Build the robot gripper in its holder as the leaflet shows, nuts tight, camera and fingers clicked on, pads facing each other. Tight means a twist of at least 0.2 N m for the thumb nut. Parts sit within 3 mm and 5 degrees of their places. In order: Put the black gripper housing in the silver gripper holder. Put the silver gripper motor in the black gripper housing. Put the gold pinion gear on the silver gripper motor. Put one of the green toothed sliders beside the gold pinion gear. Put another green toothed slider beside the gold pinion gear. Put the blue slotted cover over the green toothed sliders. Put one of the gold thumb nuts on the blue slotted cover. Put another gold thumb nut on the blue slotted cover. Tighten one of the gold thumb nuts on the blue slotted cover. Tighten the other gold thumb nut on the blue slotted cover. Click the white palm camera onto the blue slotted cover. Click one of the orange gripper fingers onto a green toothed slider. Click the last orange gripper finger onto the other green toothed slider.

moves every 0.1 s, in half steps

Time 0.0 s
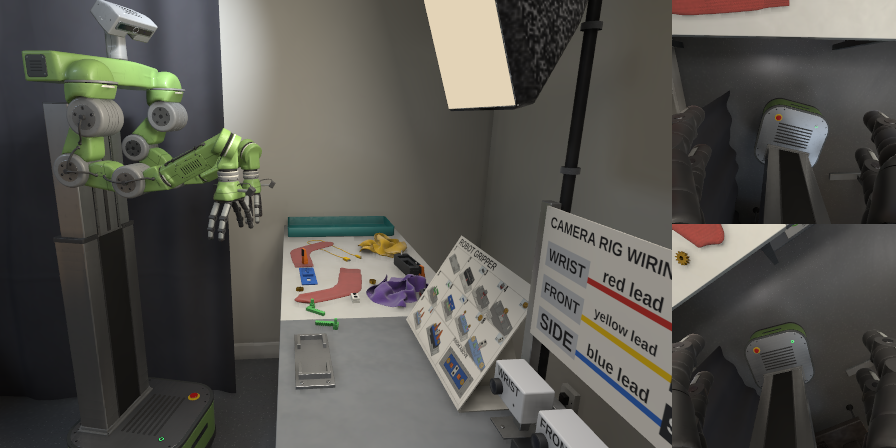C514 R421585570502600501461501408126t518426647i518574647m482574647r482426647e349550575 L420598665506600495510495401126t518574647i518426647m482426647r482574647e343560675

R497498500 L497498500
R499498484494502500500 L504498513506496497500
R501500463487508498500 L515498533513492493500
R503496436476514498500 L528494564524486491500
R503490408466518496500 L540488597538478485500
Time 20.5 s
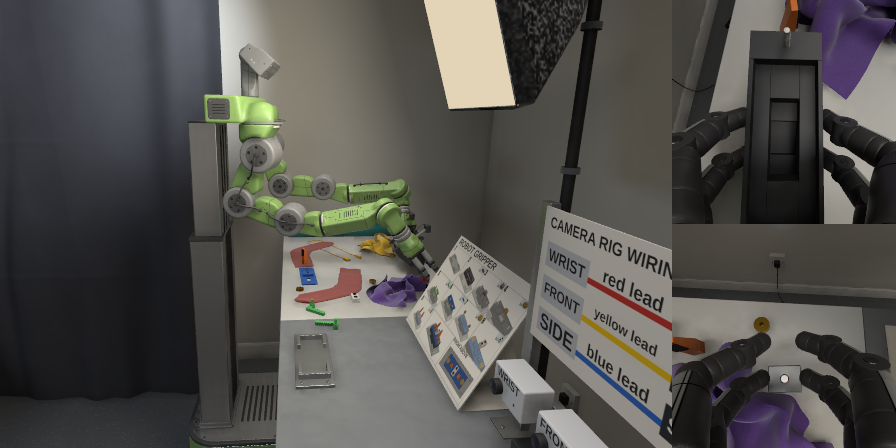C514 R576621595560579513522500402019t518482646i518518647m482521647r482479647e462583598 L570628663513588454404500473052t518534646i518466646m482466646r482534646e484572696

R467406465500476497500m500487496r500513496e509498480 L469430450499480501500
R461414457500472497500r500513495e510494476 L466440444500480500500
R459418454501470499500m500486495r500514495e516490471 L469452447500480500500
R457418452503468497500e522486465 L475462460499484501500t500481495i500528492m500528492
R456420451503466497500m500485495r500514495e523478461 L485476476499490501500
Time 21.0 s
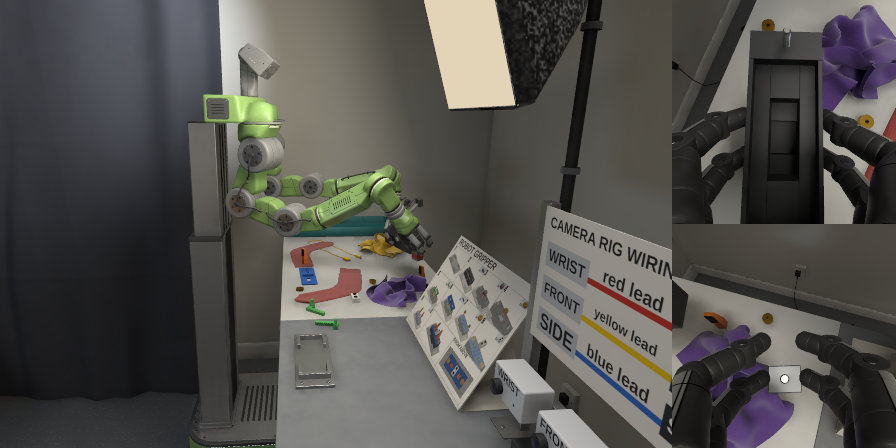C514 R566598584557577529545500411019t518482646i518518647m482521647r482480647e464582591 L563613649521588457410500456052t518534646i518466646m482466646r482534646e474570691

R456422454501466499500r500515495e526470458 L493488490e499496496
R461432460501470499500m500484495e519482474 Le503498500
R470444468501476499500
R479462478500484500500m500483494r500516494
R489482491
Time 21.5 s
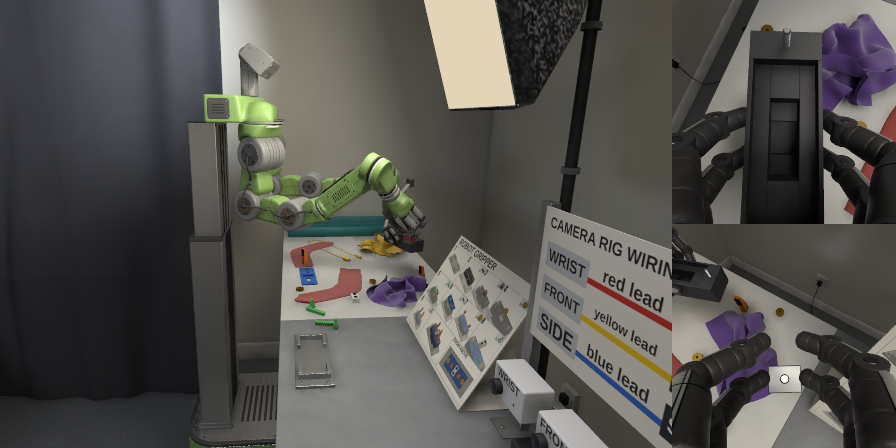C514 R558583575551575542564500423019t518482646i518518647m482521647r482480647e469575583 L562612648522588457411500454052t518534646i518466646m482466646r482534646e474570690

Rr500517494
Rm500482494
hold
Rm500481493r500518494
hold
R496496504m500480493r500518493 L497498503
Rr500519493
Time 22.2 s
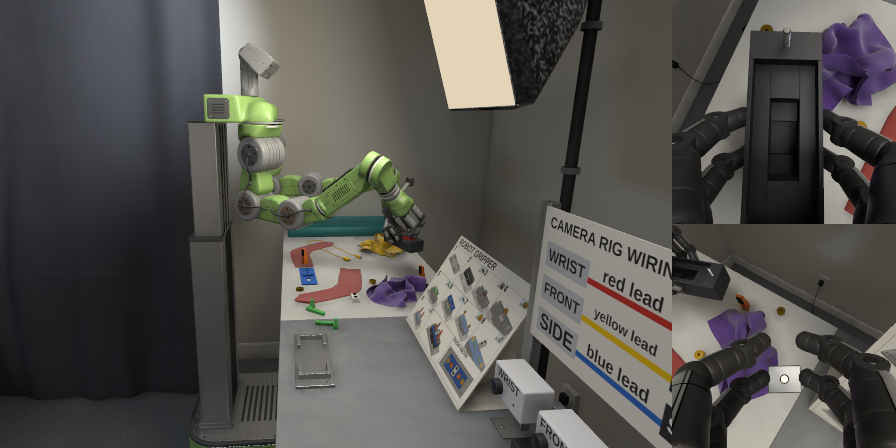C514 R557582575550575543565500424019t518482646i518518647m482520647r482480647e469574582 L562612648522588457411500455052t518534646i518466646m482466646r482534646e474570690

hold
Rm500480492r500520493
Rm500479492
Rr500520492 B499500500
Rr500521492 B492499500
Rm500478492 B479497500
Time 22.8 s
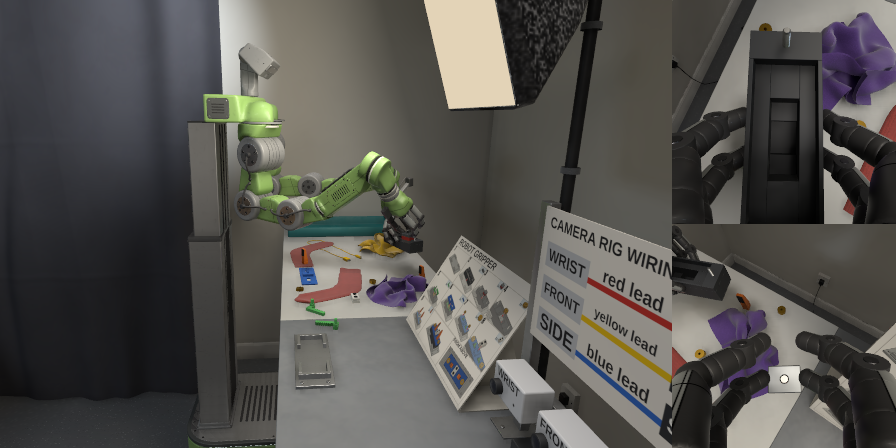C514 R556583574549576543565500424019t518482646i518518647m482520647r482480647e467574582 L561613648521588457411499455052t518534646i518466646m482466646r482534646e472570690

Rr500522492 B464496500
Rm500477491 B452495500
Rr500522491 B445494500
Rr500523491 B443493500
B445493499
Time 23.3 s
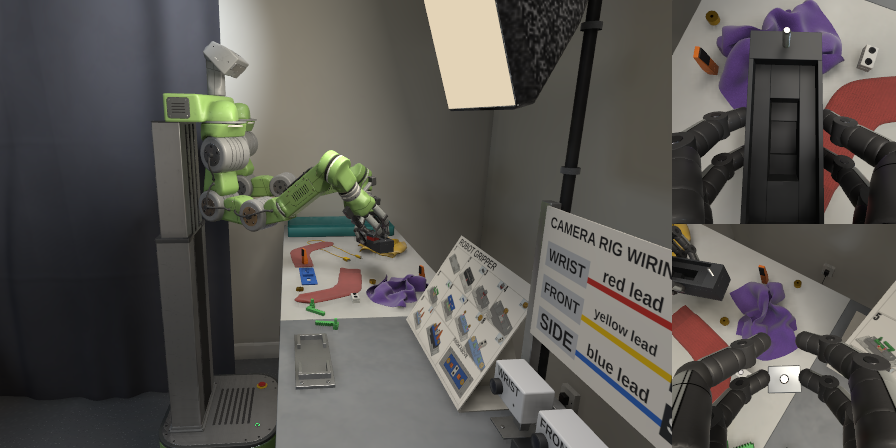C514 R526581568550575543565500424019t518482646i518518647m482520647r482480647e442574577 L532612641522588457411500455052t518534646i518466646m482466646r482534646e447570684

Rm500476491 B453494499
Rm500476490r500524490 B465496500
B480498500
Rr500525490 B493498499
Rm500475490 B498494497
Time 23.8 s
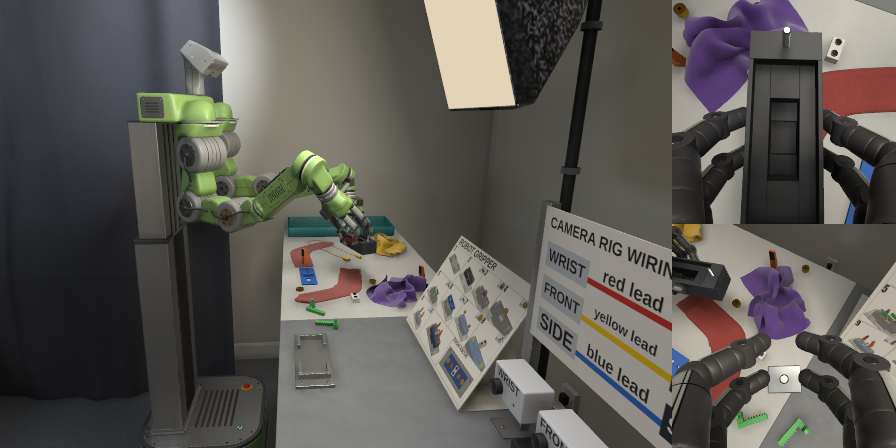C514 R514582565550575543565500424019t518482646i518518647m482520647r482480647e427574573 L519612638522587457411500455052t518534646i518466646m482466646r482534646e432570680

B496487493
Rr500526490 B491478488
Rm500474489r500526489 B487470483
B484462479
Rr500527489 B482456476
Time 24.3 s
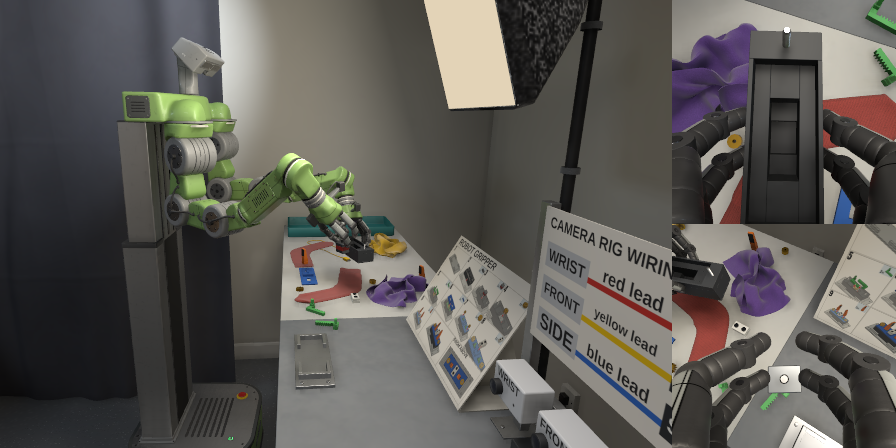C514 R507582545552575540561500421019t518482646i518518647m482520647r482480647e419574557 L516612618519587455409500459052t518534646i518466646m482466646r482534646e429570664

B480451473
Rm500473489 B478448471
Rm500473488r500527488 B476444469
Rr500528488 B475442467
B475441466
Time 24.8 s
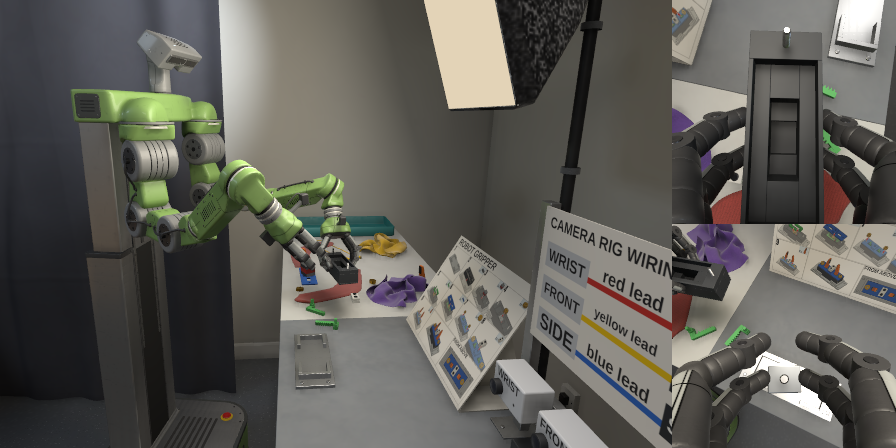C514 R483582495557575533551500414019t518482646i518518647m482520647r482480647e399574522 L501613566513588454404499471052t518534646i518466646m482466646r482534646e422570628

Rm500472488 B475441466
B475442468
Rr500529487 B476444469
Rm500471487 B478448471
B481453473
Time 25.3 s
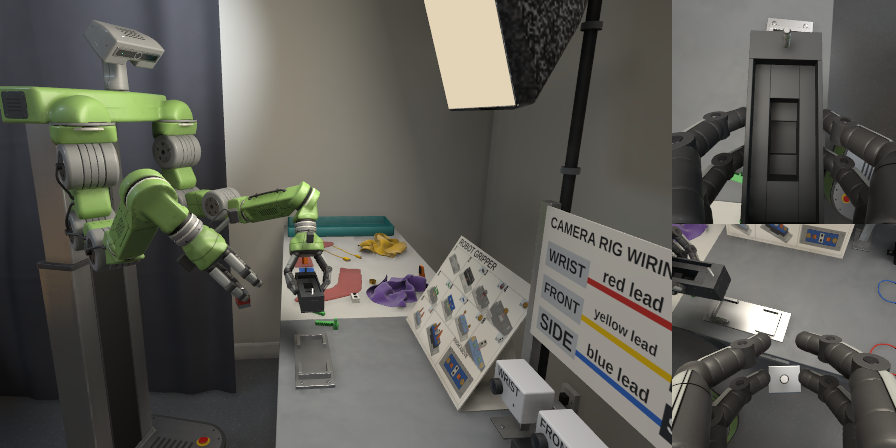C514 R454582452560575527540500409019t518482646i518518647m482520647r482480647e374574488 L481612520508588453402500483052t518534646i518466646m482466646r482534646e410570590

Rr500530487 B483458476
B485465480
Rr500530486 B488472485
Rm500470486 B492479489
Rr500531486 B495487493
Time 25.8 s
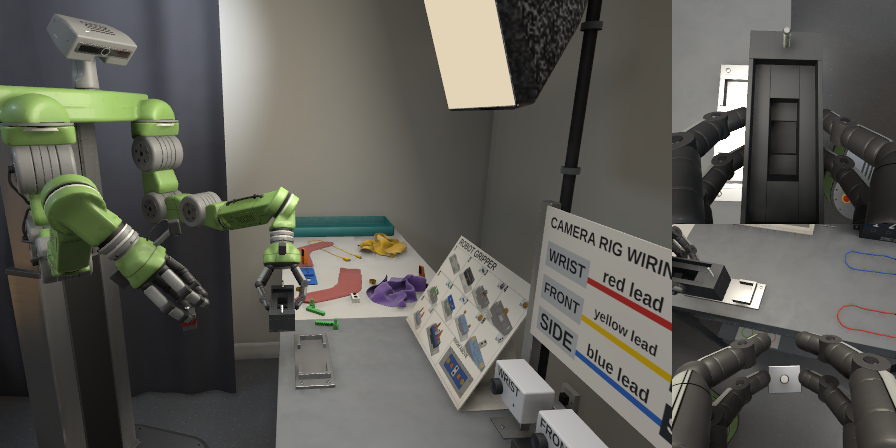C514 R437582431562575523535500406019t518482646i518518647m482520647r482480647e358574470 L468612497505588452401500489052t518534646i518466646m482466646r482534646e400570569

R501498504500500500500
Rm500469486
Rr500531485
Rm500469485r500532485
hold
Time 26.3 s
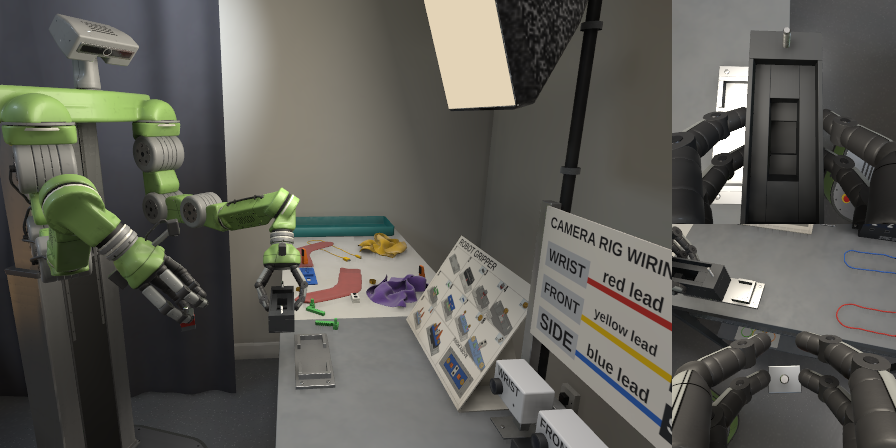C514 R437582431562575523534500406019t518482646i518518647m482520647r482480647e357574469 L468613498505588452401499489052t518534646i518466646m482466646r482534646e400570568

Rm500468485
hold
Rr500533484
Rm500468484
Rm500467484
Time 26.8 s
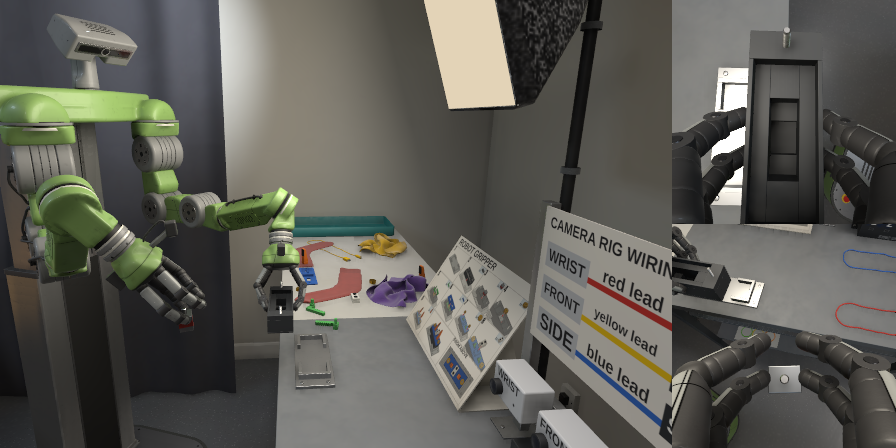C514 R437582430562575523534500406019t518482646i518518647m482520647r482480647e357574469 L468612497505588452401500489052t518534646i518466646m482466646r482534646e400570568

hold
hold
Rr500534483 L494518500
Rm500466483 L494540497
L494556500
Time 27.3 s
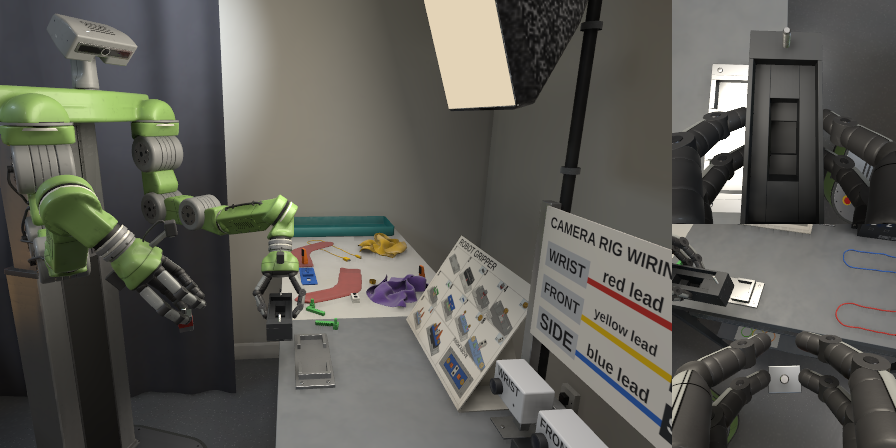C514 R437582430562575523534500406019t518482646i518518647m482520647r482480647e357574469 L467617496505588452401499489052t518534646i518466646m482466646r482534646e399572568

L496556501
L496552501
Rr500535482 L499540501
Rm500465482 L497520503
L497504503
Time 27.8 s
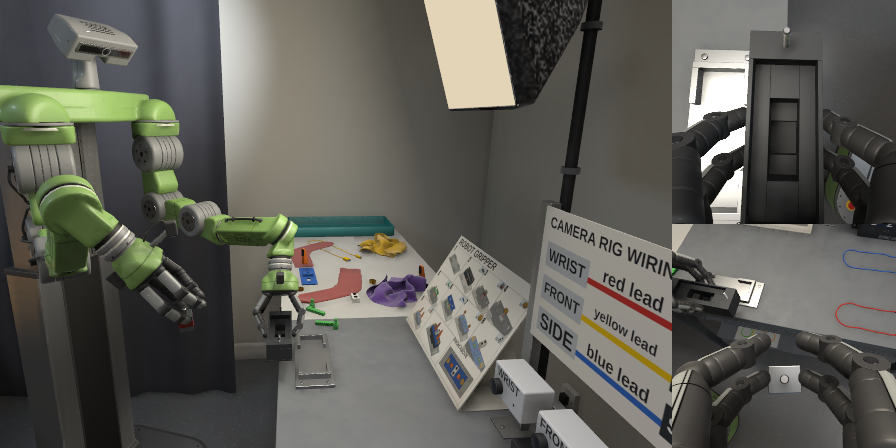C514 R437582430562575523534500406019t518482646i518518647m482520647r482480647e357574469 L467629496505588452401499489052t518534646i518466646m482466646r482534646e398577568

hold
Rr500536482
Rr500536481 L501498504
Rm500464481 L518502505
L535508508
L544510508
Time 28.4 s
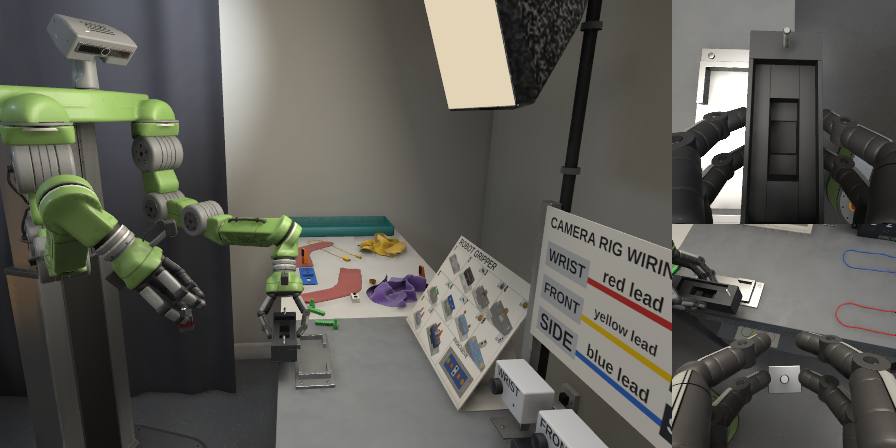C514 R437582430562575523534500406019t518482646i518518647m482520647r482480647e357574469 L470630496505588452401500489052t518534646i518466646m482466646r482534646e402576567

L545512509
L545510509
L544510508
L541510508500500500500
L535510508
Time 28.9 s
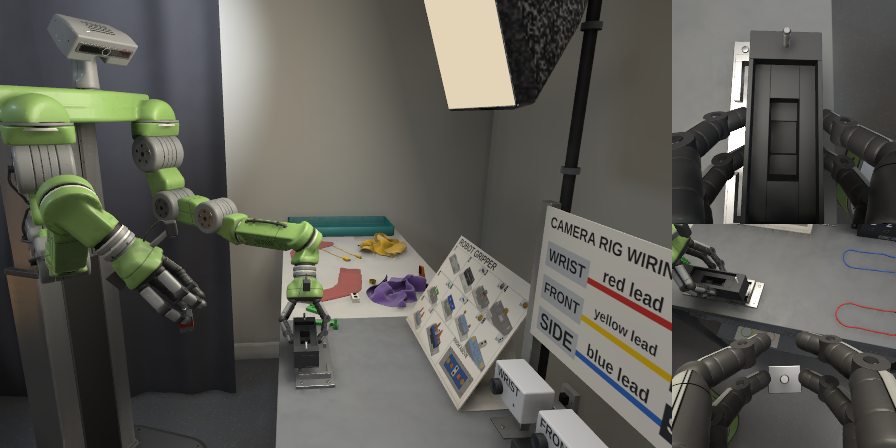C514 R437582430562575523534500406019t518482646i518518647m482520647r482480647e357574469 L482635498504588452401499489052t518534646i518466646m482466646r482534646e412573565

Rm500463480r500536480 L524508508
L511508506
L501508504
L500506503
L497510503
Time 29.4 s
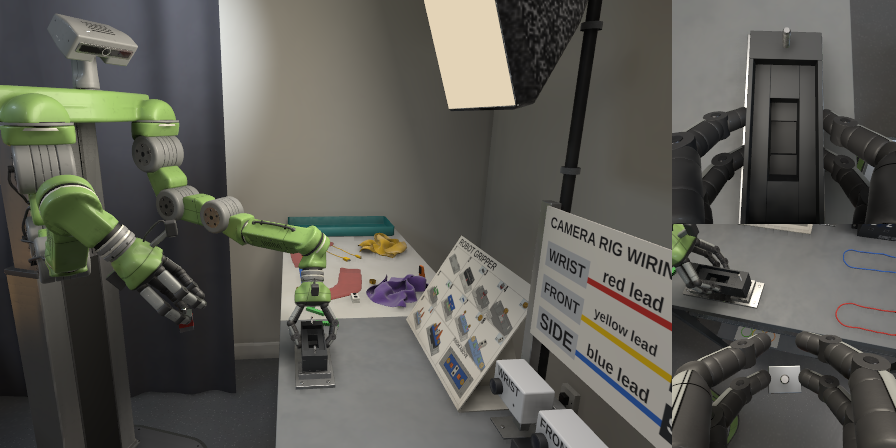C514 R437582430562575523534500406019t518482646i518518647m482520647r482481647e357574469 L487638499504588452401499489052t518534646i518466646m482466646r482534646e416572564

L499510501
L499512501
L497512503
hold
hold
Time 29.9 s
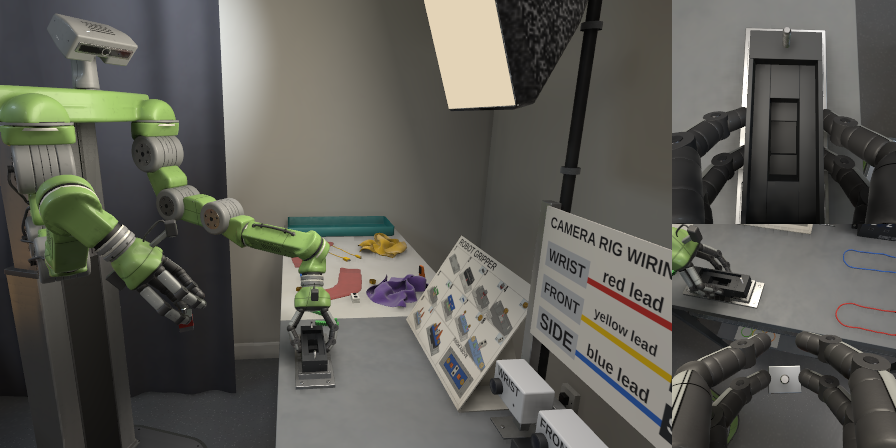C514 R437582430562575523534500406019t518482646i518518647m482520647r482481647e357574469 L487641499505588452401499489052t518534646i518466646m482466646r482534646e416573564

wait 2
L497502503t500490498i500515497m500515497r500485497
Lt500499500i500500501m500500501r500499500
Lt500501500i500499500m500499500r500501500
Lt500501500i500499500m500499500r500501500
Lt500502500i500499500m500499500r500502500
L499502501t500503500i500498500m500498500r500502500
Lt500509500i500491500m500491500r500509500
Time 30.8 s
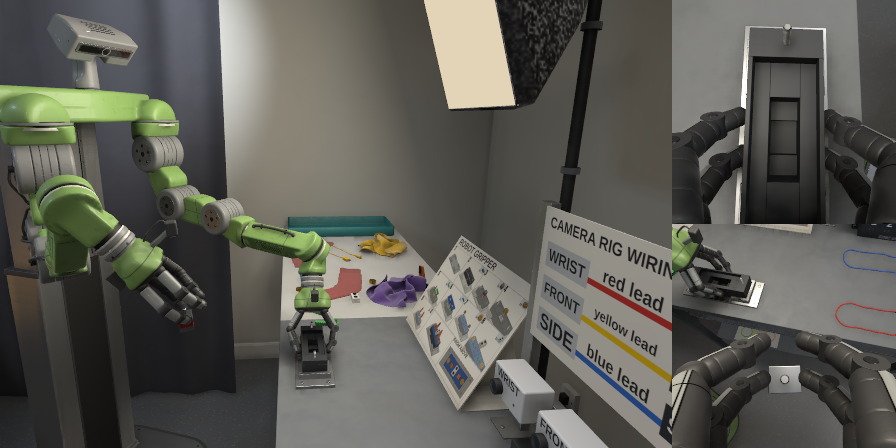C514 R437582430562575523534500406019t518482646i518518647m482520647r482481647e357574469 L487642499504588452401499489059t518538646i518463647m482463646r482537646e416573564

Lt500509500i500490500m500490500r500509500
Li500493500m500489500
Lm500492500
R500500506 L498492504m500498500
R514508523503504503500 L498468504m500502500
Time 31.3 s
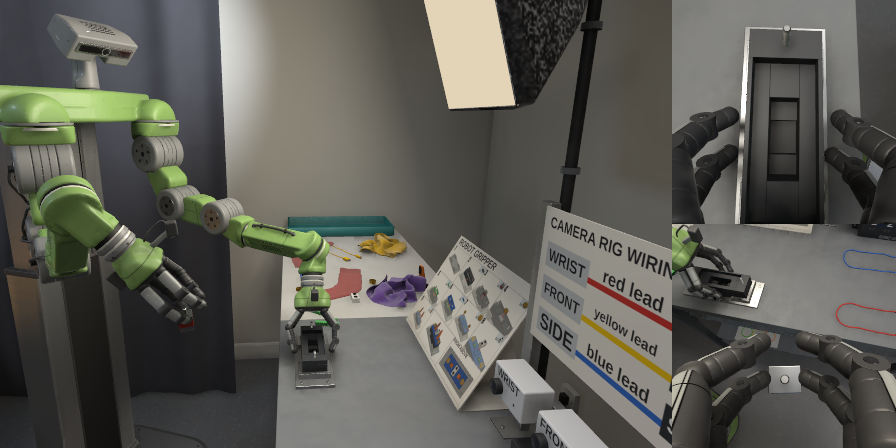C514 R437583431562575523534500406019t518482646i518518647m482520647r482481647e357574469 L487641499504588452401499489076t518546646i518455647m482451647r482545646e416573564

R530516543504506504500 L498440504
R545524562504508507500 L498414510
R555532575505510509500 L498404521499498501500
R559534579505512509500 L496420554497494503500
R559534579505512509500 L495446588497490503500
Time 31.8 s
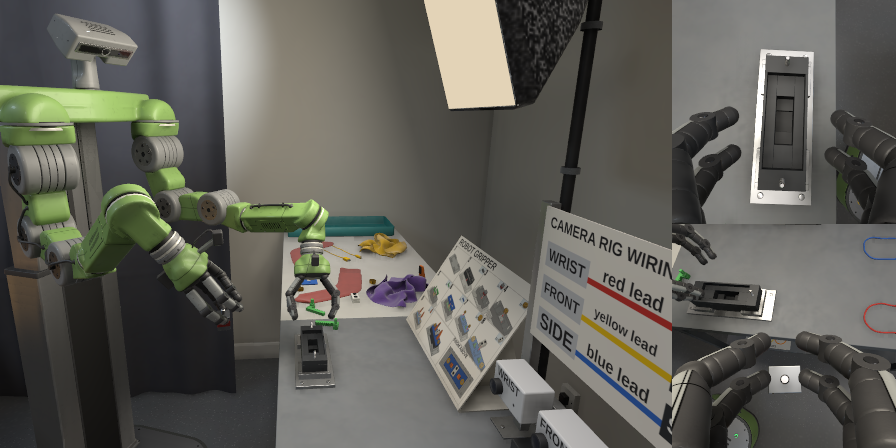C514 R451591448558579521525508403019t518482646i518518647m482520647r482481647e361578476 L487620507506587451401499486076t518546646i518454647m482454647r482545646e413567568

R559534582504512507500 L495466607496490504500
R559534582501510504500 L493476612496490504500
R559534579500510503500e512508516 L495480613496490504500e478512552
R558534578497510503500 L495482613497490503500
R559534579496508501500 L493482612497490503500
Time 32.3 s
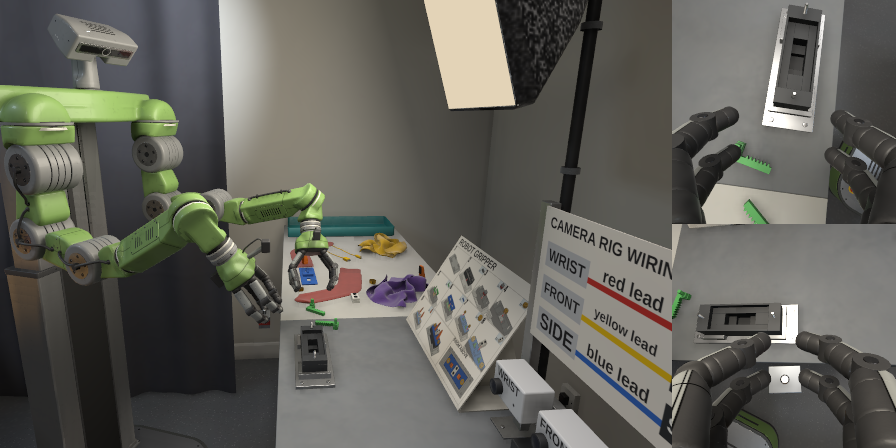C514 R468601470555582516515509402019t518482646i518518647m482520647r482481647e366581484 L485613536510585448403496476076t518546646i518454647m482454647r482545646e405570582

R559534579496506498500 L493482612496488501500
R559534579494506497500e512508516 L493480612497490500500e482504542
R559536579493504496500e511498517 L493480612497490500500e488512539
R559536579492504494500e512494516 L493480612499490499500e492516538
R555538575492502494500 L493482612499490499500e494510537
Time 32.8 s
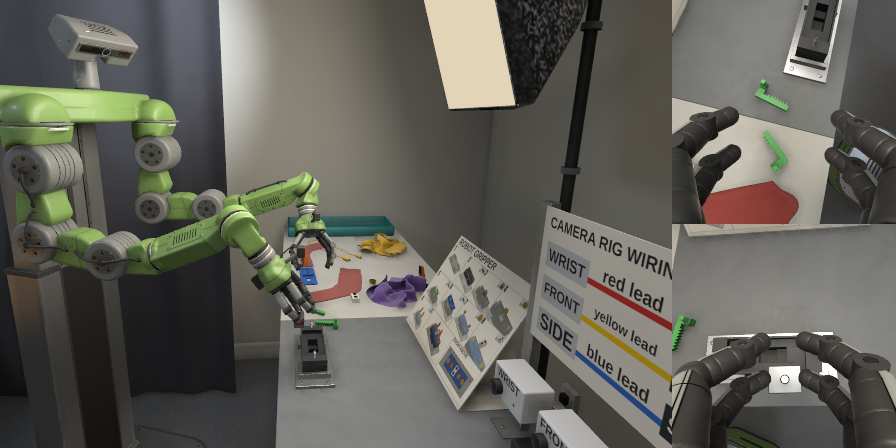C514 R482611489557581510512504401019t518482646i518518647m482520647r482481647e372581492 L484609563515583447406496467076t518546646i518454647m482454647r482545646e399572593

R544546560492502494500e519504515 L493480612499492499500e496506537
R532556542e508498511 L495480610500492497500e499504537
R515556522 L495480607500490497500e499498537
R501550504 L492482602500490497500
R497528497500500497500 L493482585502494496500
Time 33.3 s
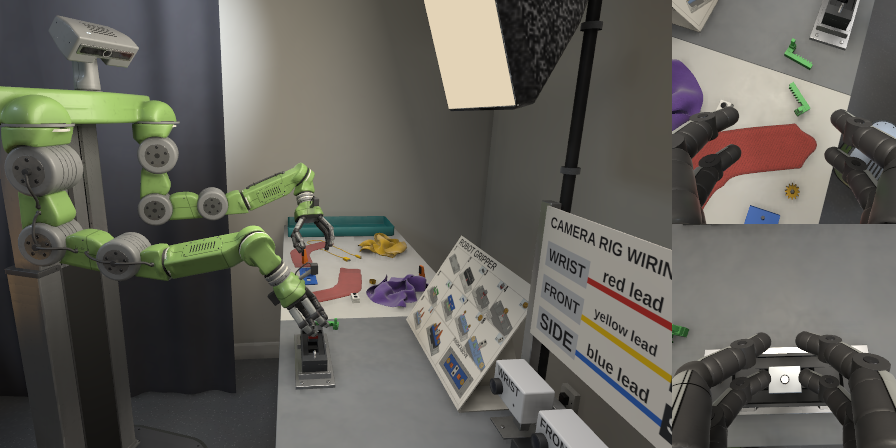C514 R490626499559580506511500401019t518482646i518518647m482520647r482481647e376582496 L483603595523582448409499458076t518546646i518454647m482454647r482545646e397572603

R497508497 L493486562502496496500
L495492532
L497496511500498500500
hold
hold
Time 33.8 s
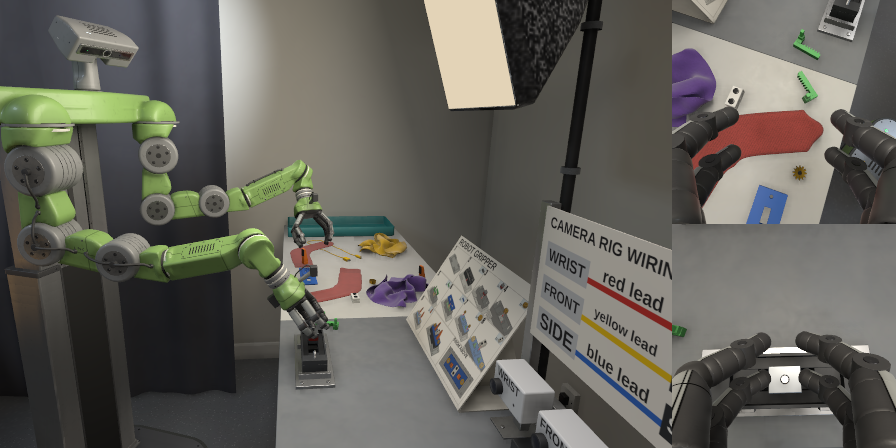C514 R490626499560580506511500401019t518482646i518518647m482520647r482481647e375583496 L482602601525582448410500457076t518546646i518454647m482454647r482545646e397571606

hold
L497498497
R497498497r500536481 L496498496
R496498496 L497498494
R496498496 L497498494
hold
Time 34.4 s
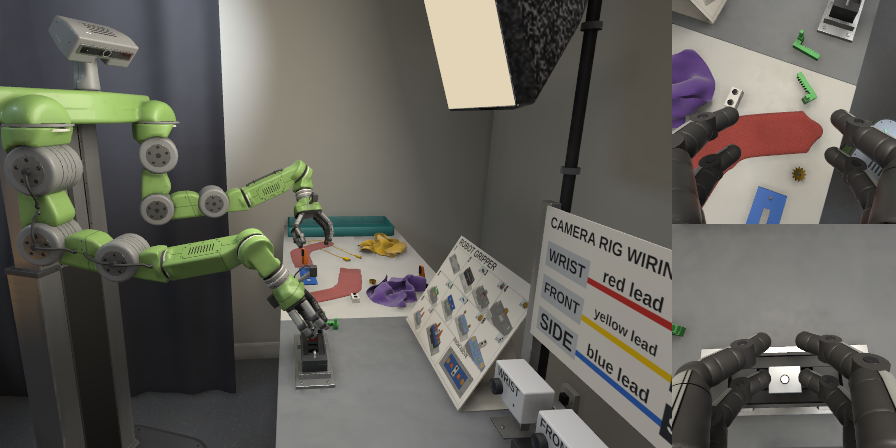C514 R490626499560580506511500401019t518482646i518518647m482520647r482481647e375583496 L482602600525582448410500457076t518546646i518454647m482454647r482545646e397571606

hold
R499506499
R499514499499500501500
R497514500
R497510500
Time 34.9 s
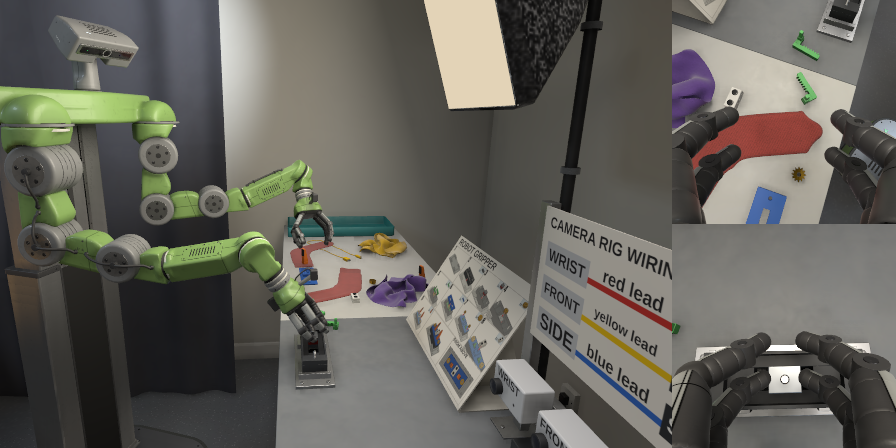C514 R490629499559580506511499401019t518482646i518518647m482520647r482481647e376583496 L482602600525582448410500457076t518546646i518454647m482454647r482545646e397571606

R497510500
R499512499
R497518500
R497518500
R497516500
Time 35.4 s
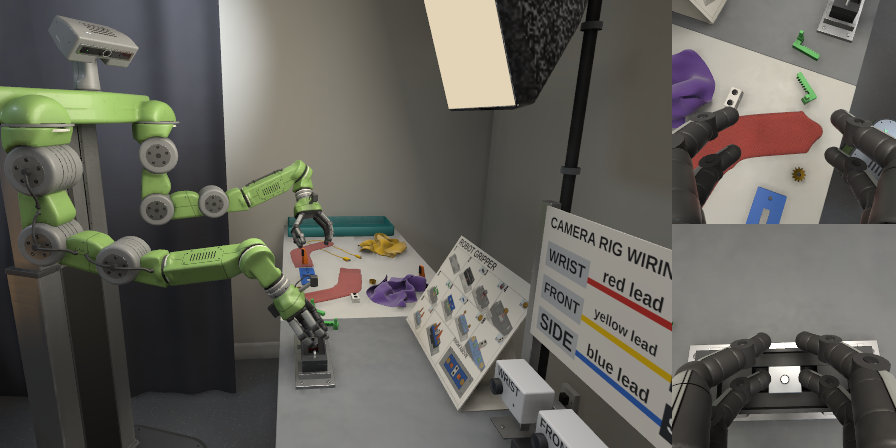C514 R490633499559580506511499401019t518482646i518518647m482520647r482481647e375585496 L482602600525582448410500457076t518546646i518454647m482454647r482545646e397571606

R497512497
R497510497
R499510499
R497506500
hold
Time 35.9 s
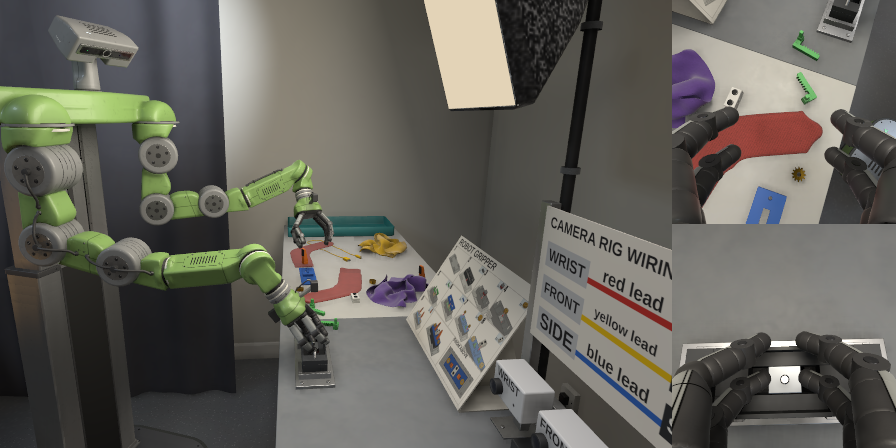C514 R490636499559580506511499401019t518482646i518518647m482520647r482481647e375586496 L482602600525582448410500457076t518546646i518454647m482454647r482545646e397571606

hold
Rt500497500i500503500m500466482r500534482
Rt500493500i500507500m500470483r500529484
Ri500507500m500471484r500528484
R496500498500502500500m500472485r500527485
Rm500473486r500526486
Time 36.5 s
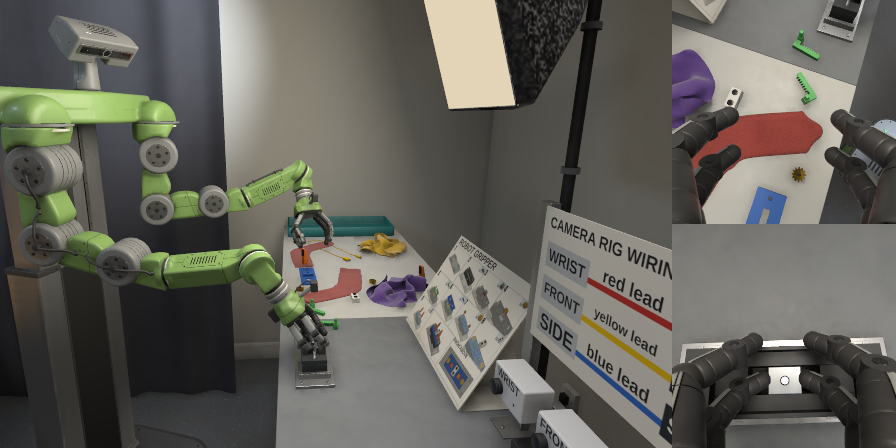C514 R490636499559580505510499401033t518475647i518524647m482520646r482480645e375586496 L482602600525582448410500457076t518546646i518454647m482454647r482545646e397571606

Rm500474487r500525487
R499496499m500475487r500524488
R499492499m500476488r500523489
Rm500477489r500523490
Rr500522490
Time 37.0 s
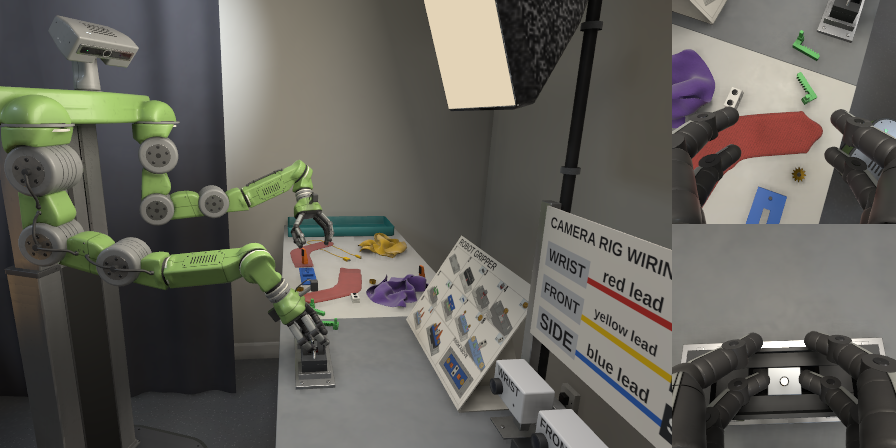C514 R490636499559580505510499400034t518475647i518525647m482520645r482480645e375586496 L482602600525582448410500457076t518546646i518454647m482454647r482545646e397571606

Rm500478491r500521491
Rm500479491r500520492
Rm500480492
Rm500481492r500519493
Rm500482493r500518494
Rm500483494r500517494
Rm500484494r500517494
Rm500485495r500516495
Rr500515495
Rm500486496r500514496
Rm500487496
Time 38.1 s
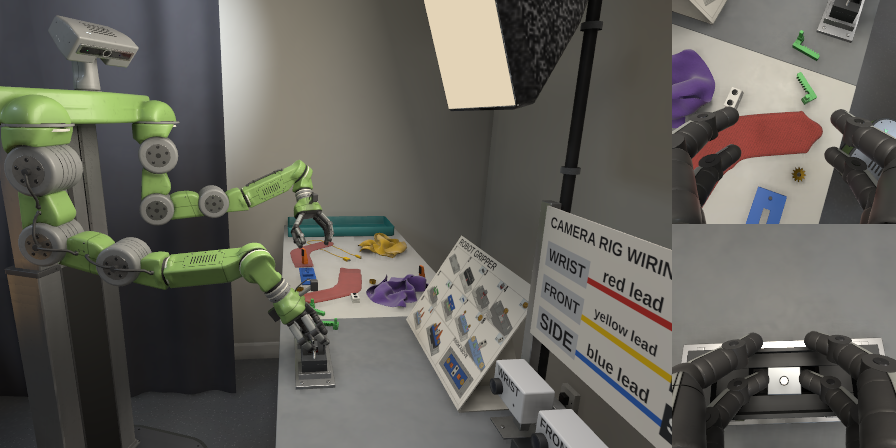C514 R490635499559580505510499400034t518475647i518525647m482520645r482479645e375585496 L482602600525582448410500457076t518546646i518454647m482454647r482545646e397571606

Rm500488497r500513497
Rm500489497r500512497
Rm500490497r500511497
Rm500490497r500510497
Rm500491497
Rm500492498r500509497
Rm500493498r500508498
Rr500507498
Rm500494498r500506498
Rm500495498r500505498
hold
Rm500496499r500504499
Rm500497499r500503499
hold
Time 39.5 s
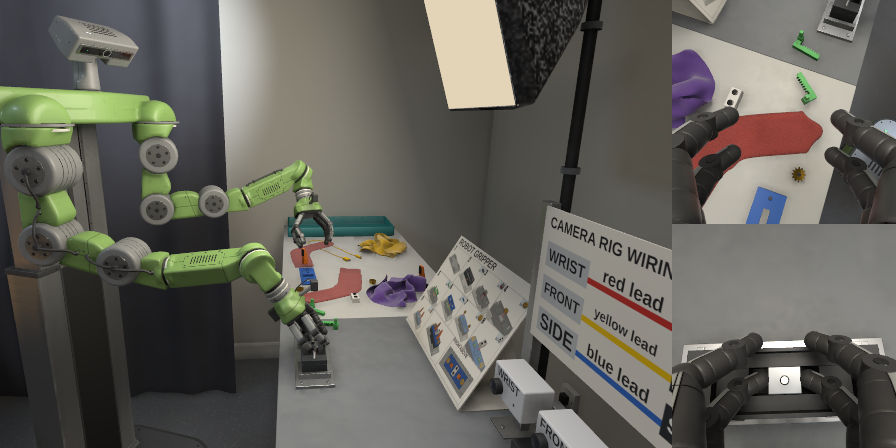C514 R490635499559580505510499400034t518475647i518525647m482522646r482479646e375585496 L482602600525582448410500457076t518546646i518454647m482454647r482545646e397571606

Rm500498499r500502499
Rm500499500r500501500
hold
Rm500499500r500501500
Rm500499500r500499500
Rm500501500
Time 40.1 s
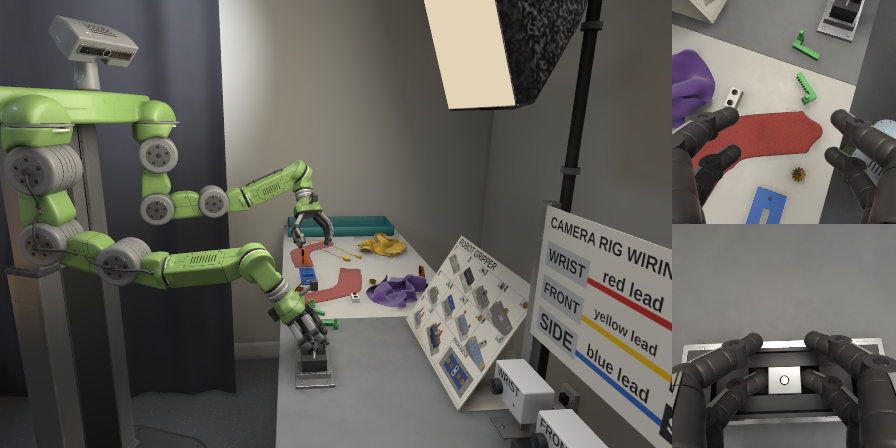C514 R490635499559580505510499400034t518475647i518525647m482522646r482478646e375585496 L482602600525582448410500457076t518546646i518454647m482454647r482545646e397571606

Rr500499500
Rm500502500r500498500
hold
Rm500502501r500498501
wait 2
Rm500501500 Lt500501501i500498501m500499501r500502501
Lt500508502i500491502m500492502r500509502
Rm500502500 Lt500515503i500482502m500482502r500518502
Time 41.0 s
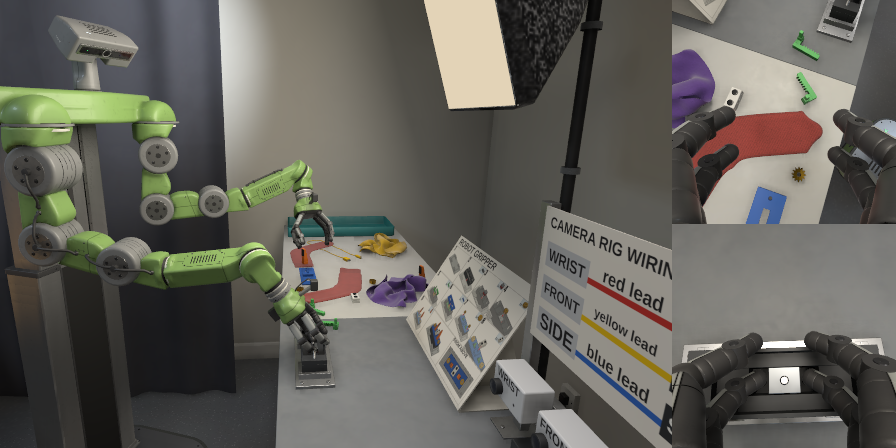C514 R490635499559580505510499400034t518475647i518525647m482524647r482476647e376585496 L482602600525582448410500457086t518551648i518449648m482449648r482551648e397571606

Rr500498500 Lt500524500i500478500m500478500r500522500
Lt500517499i500481498m500481498r500519498
Lt500511498r500512498
Lt500506499
Rm500502500 Lt500504499
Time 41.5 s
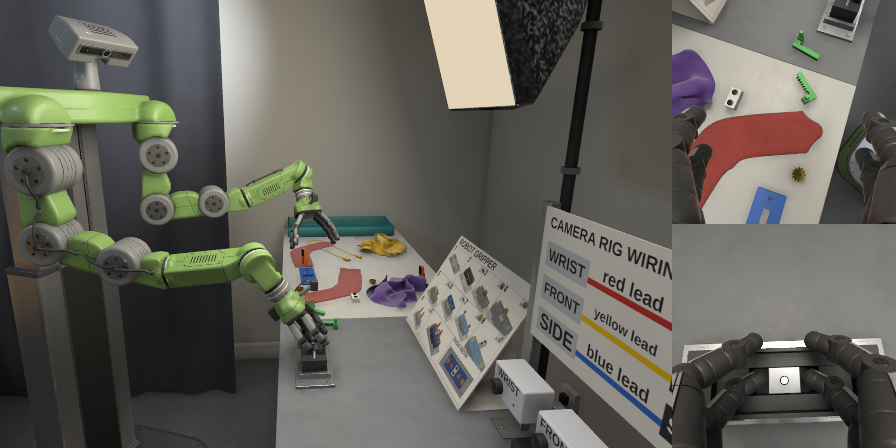C514 R490635499559580505510499400034t518475647i518525647m482524646r482476646e376585496 L482602600525582448410500457126t518574647i518427647m482427647r482574646e397571606

Lt500501500
R496484498 L493510501501498501500t500490500i500505500m500505500r500494500
R496458498m500503501r500497501 L486532503506494503500t500487500i500511500m500511500r500488500
R494432494m500501500r500499500 L477554508510490504500i500512500m500511500r500488500
R490414487501498501500m500499500r500501500 L470574509511486506500t500492499i500511499m500511499r500489499
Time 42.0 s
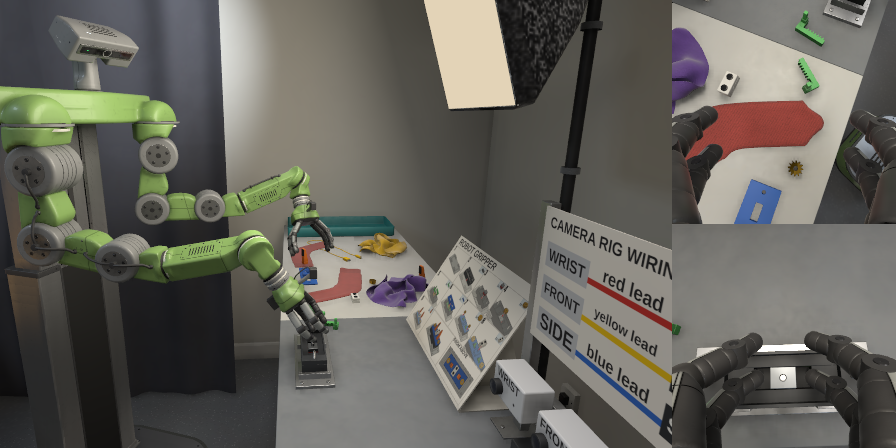C514 R489625498559580505510499401034t518475647i518525647m482526647r482474647e375583496 L479611602525585453412500452108t518562647i518438647m482438647r482562647e394574605

R475420468503494506500 L467584512513484507500t500494500i500511500m500511500r500489500
R455446441504492510500 L467584512514484509500t500495500i500511500m500511500r500488500
R442468422505490511500 L470572509513486507500t500495500i500512500m500512500r500488500
R437478417505488511500 L477556505510488504500t500494500i500512497m500511498r500488497
R435480415505486511500 L484536504507492502500t500492500i500512493m500512494r500488492
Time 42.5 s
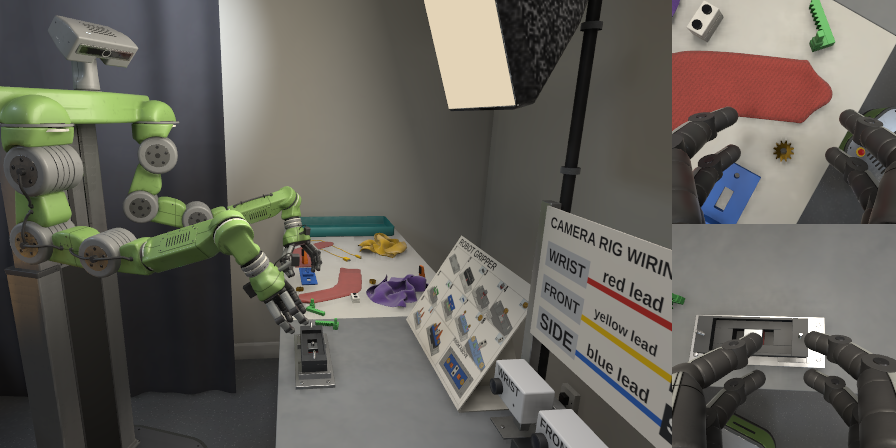C514 R476614481552585513519504402034t518475647i518525647m482525647r482475647e371578490 L472631605525590465419500441080t518552647i518456645m482455646r482544645e385584601

R435480415504484510500 L493514501t500492500i500513487m500513488r500487487
R437480417504484507500 L497502500t500491498i500512487m500512486r500488487
R435482418504482504500e488502464 Lt500491494i500509491m500510490r500491492e503498500
R435482418503480500500e488504464 Lt500491490i500503496m500503495r500497496
R435482415501480499500e488496464 Lt500490487i500502498m500502498r500498498
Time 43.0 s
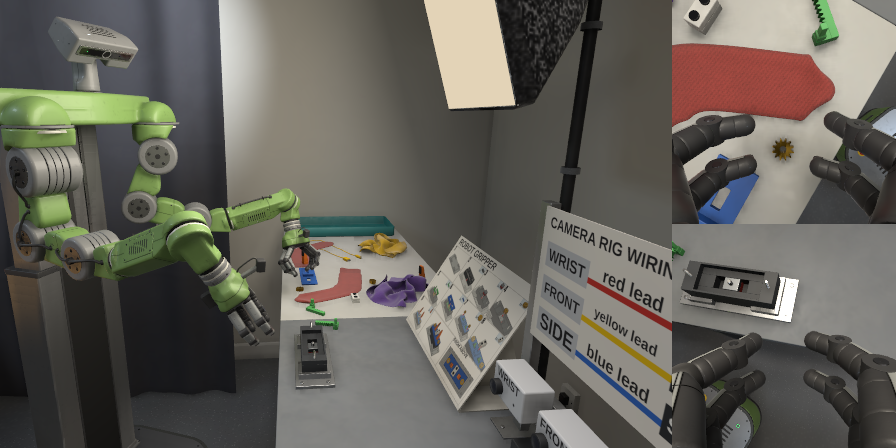C514 R460608459546585524535508406034t518475647i518525647m482525647r482475647e366577481 L472632605525591466420500440051t518538639i518471631m482470631r482529631e384585600

R435480415500480497500e489486463 Lt500489489i500501499m500502499r500499499e503504500
R434482417499478496500e490496460 Lt500492498i500507498m500507498r500493498e503504500
R435480418497478491500 Lt500504504i500501500m500501500r500499500
R437480419496478490500 Lt500502500
R443484430496480493500 Lt500499496
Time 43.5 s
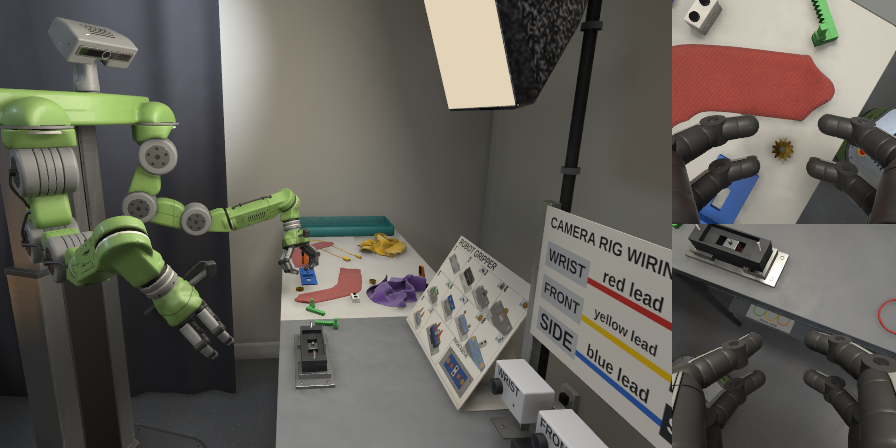C514 R444604439547583531551503414034t518475647i518525647m482525647r482475647e362574471 L472632605525591466420500440044t518533635i518474630m482473630r482526630e384585600

R454488447497484494500 Lt500495495
R471492467499490496500 Lt500499498i500502499m500503499r500497499
R486496486 Lt500493497i500510496m500511496r500490496
Lt500499500i500499500m500499500r500501500
hold
